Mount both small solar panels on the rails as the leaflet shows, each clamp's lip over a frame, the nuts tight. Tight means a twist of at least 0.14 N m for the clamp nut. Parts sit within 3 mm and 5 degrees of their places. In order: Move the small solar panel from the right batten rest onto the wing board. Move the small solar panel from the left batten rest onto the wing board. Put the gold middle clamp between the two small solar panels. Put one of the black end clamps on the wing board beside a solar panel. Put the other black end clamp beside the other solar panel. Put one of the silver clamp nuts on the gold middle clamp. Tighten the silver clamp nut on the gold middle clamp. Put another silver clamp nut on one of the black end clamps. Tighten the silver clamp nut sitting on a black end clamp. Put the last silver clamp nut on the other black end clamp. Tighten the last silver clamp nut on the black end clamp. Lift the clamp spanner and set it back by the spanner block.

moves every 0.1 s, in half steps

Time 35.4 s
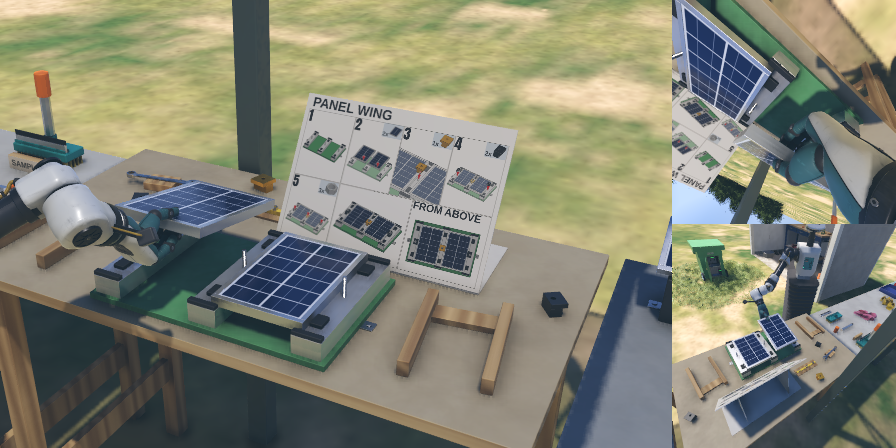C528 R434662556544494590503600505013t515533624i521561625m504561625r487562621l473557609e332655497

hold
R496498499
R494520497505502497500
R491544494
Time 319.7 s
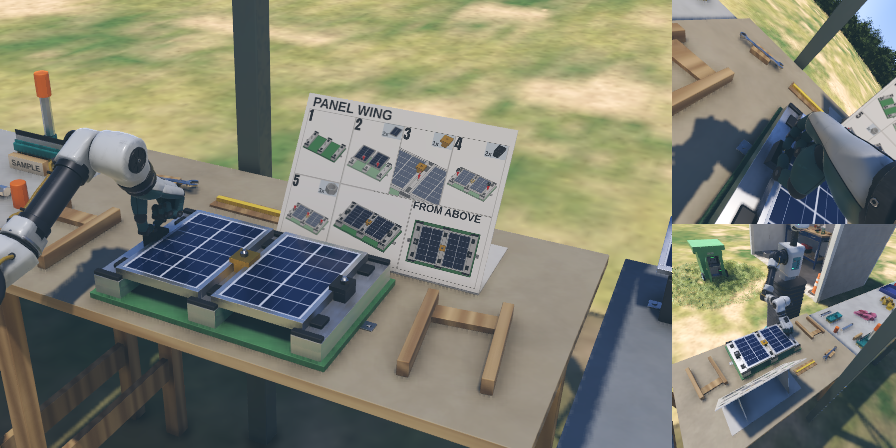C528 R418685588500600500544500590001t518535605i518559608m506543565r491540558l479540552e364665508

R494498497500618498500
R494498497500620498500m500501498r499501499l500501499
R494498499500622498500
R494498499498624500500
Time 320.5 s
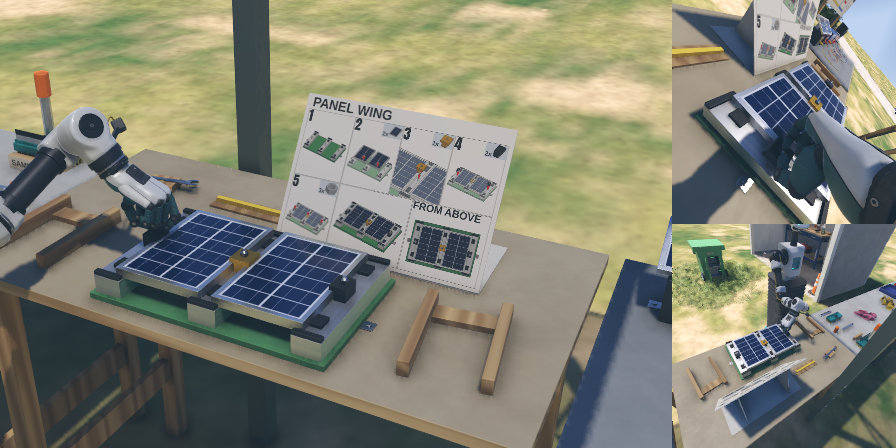C528 R418685588500600500598500481002t518535605i519559608m506544563r490541557l478541551e345667535

R496494499500500500500t501496500i500505500
R496494499500464500500i500504500
R498494498500420500500t499498501i499503500m500499505r500500503l500499504
R501496496500386500500m500500506r500499504l500499503
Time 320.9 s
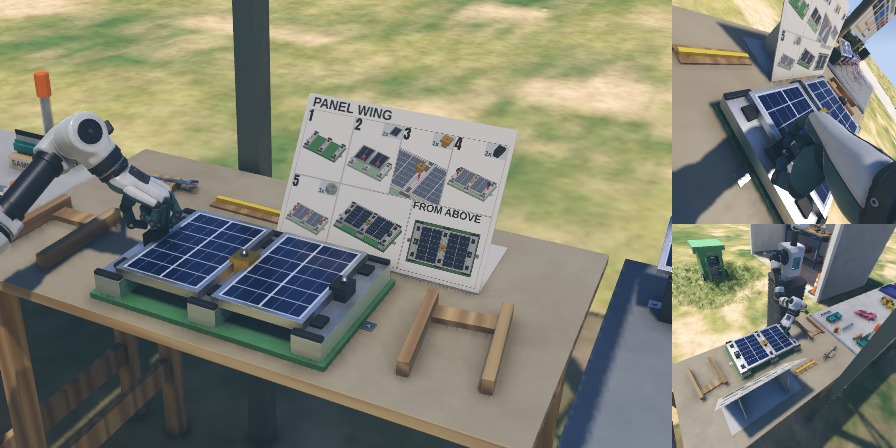C528 R418685588500600499599500514008t518531605i518564608m506543566r490541559l478541553e346669531

R501494496502378500500i499500499m500501507l500498506
R500494500502378500500m500500506r500501504
R498494502502380500500m500500505r500500504l501499504
R498494502502382500500r500501503
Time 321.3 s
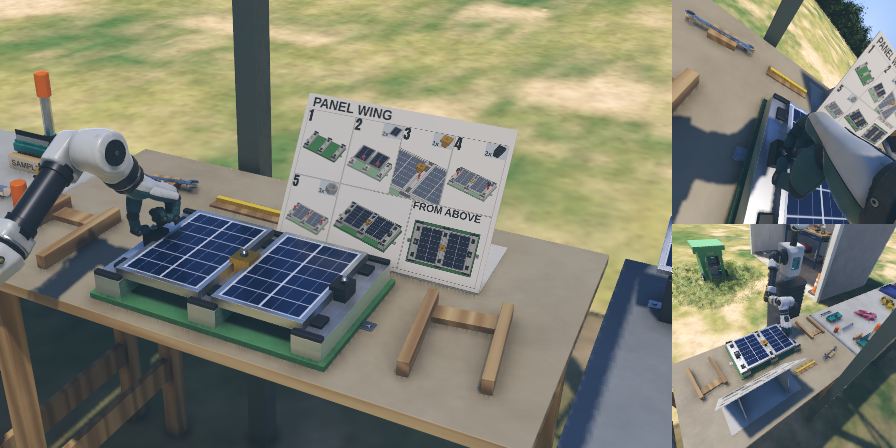C528 R418685588500600499557501582008t517531606i518564608m506543573r490540564l479539559e358669513

R498494502502382500500r500500502
R500494502504384503500r500500502l500500501
R498496502502390502500
R498496500504408503500t500504500i500495500
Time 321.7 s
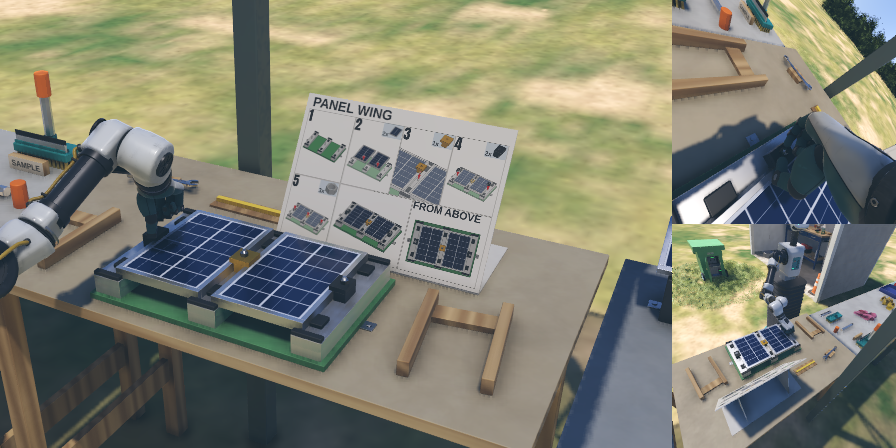C528 R418685588500600499484501599008t517531606i518564608m506544574r490540566l479539560e370659510

R496496499504444503500
R498498500502478502500i501495500
Rt500502500i501495500
Ri500500499
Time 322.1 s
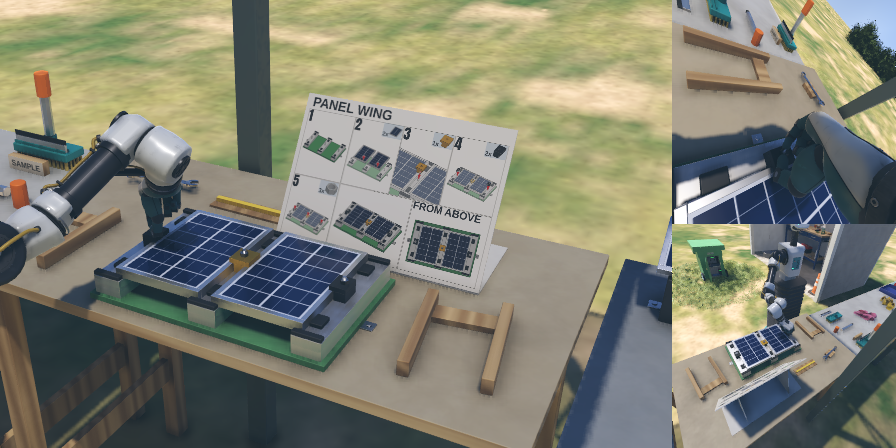C528 R418685589499600500468500595002t517534606i518559608m506544574r490540566l479539560e372655515

R498496498500500500500t500499499i500498498r500500499l500500499
R498498498500516500500t501502498i501495497m500500498r500500497l501501498
R498496498500552500500t501504498i501493497m500500497l501500497
R497498495498586498500m500500497r500500497l501501497
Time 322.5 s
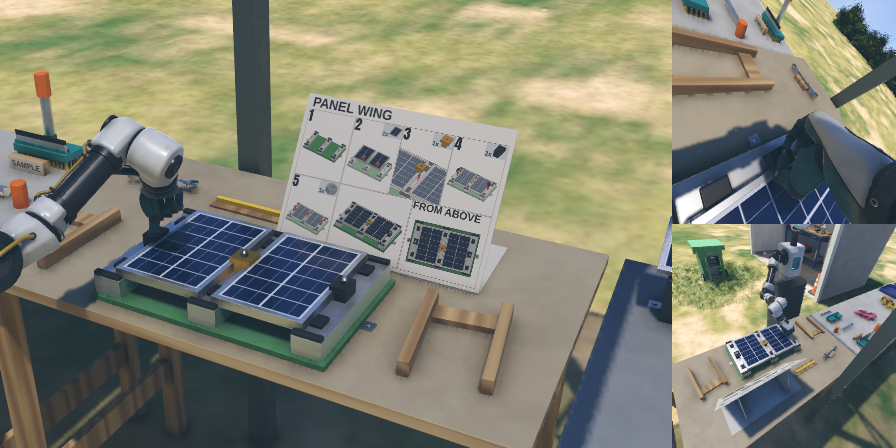C528 R418685589499600500481500598002t518534605i518559607m506544572r490540564l479539558e371657512

R495498495500606498500t500505498i501493497m500500497r500500497
R495498495500612500500m500500497r500500497l500500498
R494498497500614500500i502492496m500500497r500500497l500500498
R494498497500616500500m500500497r500500497l500500498
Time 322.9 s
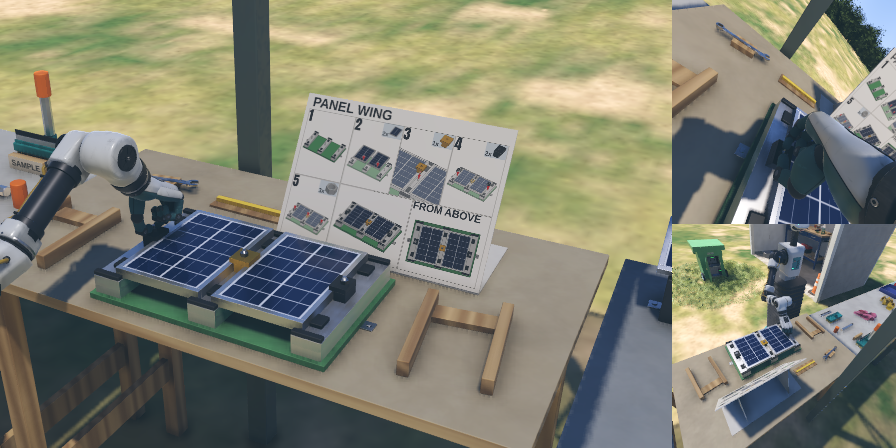C528 R418685588499600500559500581001t518535605i519559608m507544568r490540560l479540555e362667509

R494498499500620498500m500500497l500501498
R494498499498622498500m500500497r500501497l500501498
R494498499498624500500
R494498501498624500500t500504499m500500498l500500499
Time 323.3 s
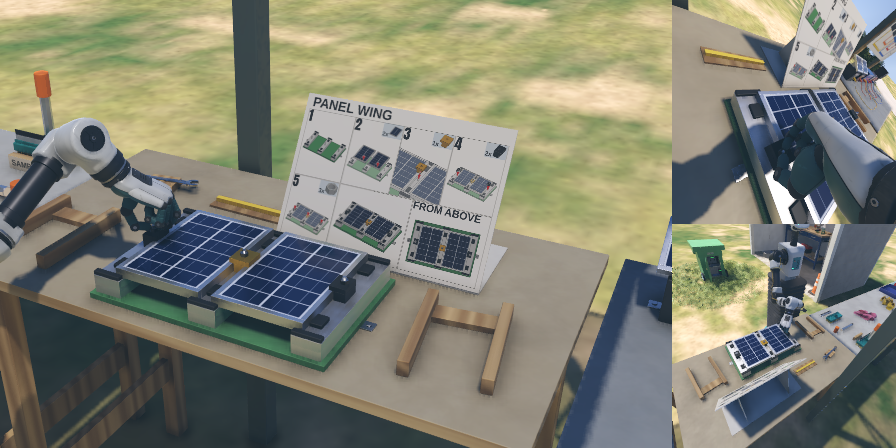C528 R418685588499600501599501512001t518535605i519559608m507544565r490541557l478541552e348671526

R494496501498592498500t500502500i500497499m500500499r500500501
R494496501498546498500t500499500i500501500m500500501r500499501l500500501
R496494499t501497500i500503500
Rt501498500i500500499
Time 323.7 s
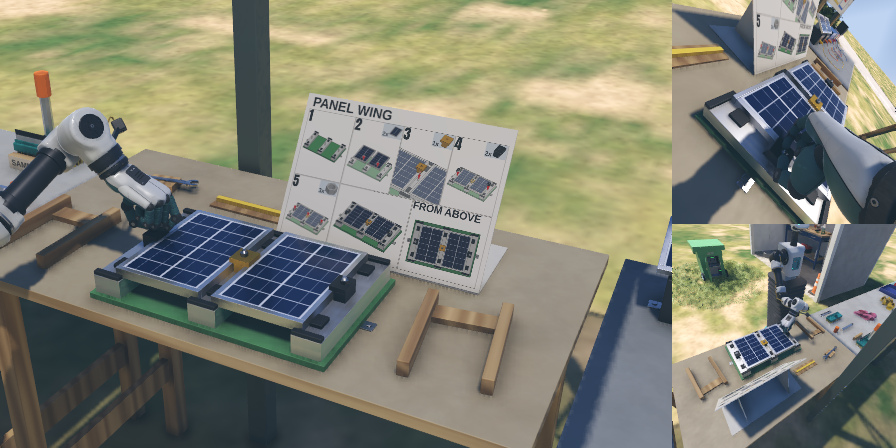C528 R418685588500600501598500481004t518533605i519561608m507544565r491540558l478541553e345667535

R498492500500468500500t500498500i500501500
R498494500500424500500t500497501i499504500m500500504r500500502l501499502
R501494496500390500500m500500505
R501496496500380500500m500500506r500501504l501498503
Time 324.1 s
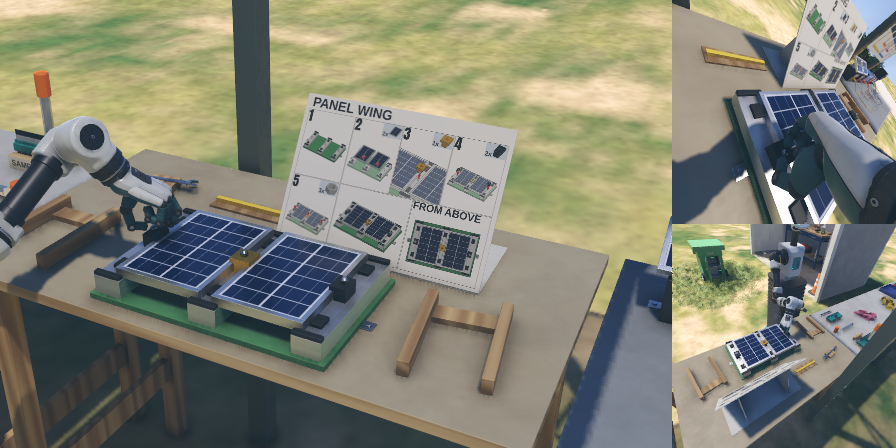C528 R418685588499600500595501532009t518530606i518564608m507544569r491540560l479540555e348671526

R500494498502378500500m500500505r500500504l500499503
R498496502502378500500r500500504
R498494502502382500500r500499503l500500502
R498494502504386501500m500500501l500500502
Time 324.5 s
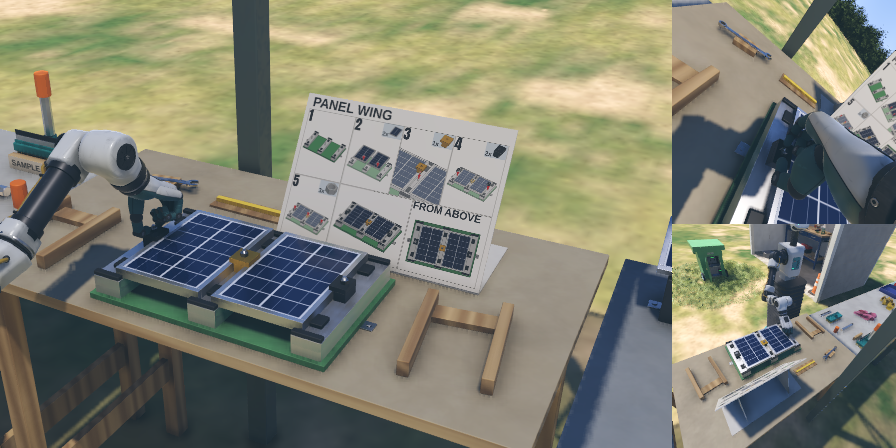C528 R418685588500600499550501587009t518530606i518565608m507544573r491540564l479539558e361667510

R498492502504390503500r499500502
R498494502502390502500
R498494502502402502500
R498494502504436501500
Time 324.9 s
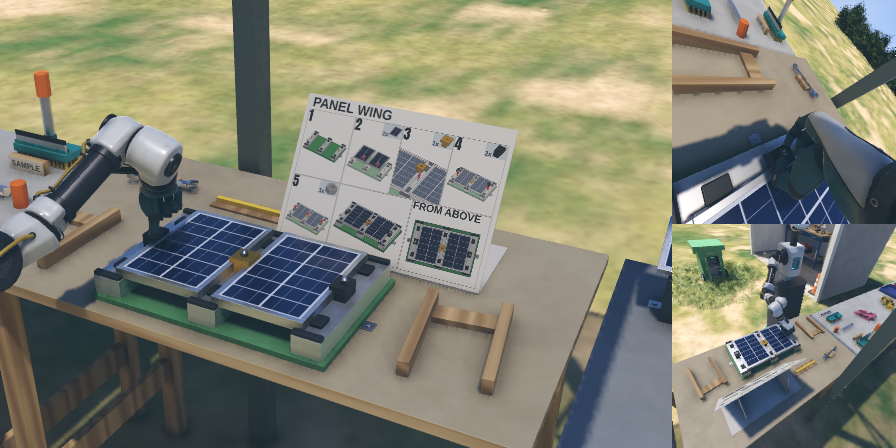C528 R418685589500600499474501596009t518530606i518565608m507544574r490540566l478539559e371657512

hold
hold
R496494497500500500500
hold
